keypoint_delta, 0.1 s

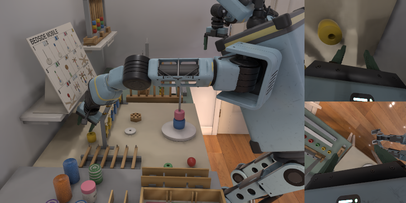R 357 331 1376, 0 100 0, 76 0 -65, 110. L -330 608 999, -39 87 30, -84 -47 25, 55. Base. Camera 653, 0 43 90, 100 1 0

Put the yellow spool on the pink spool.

R500500500 L500502507498511465506503484 B500500500
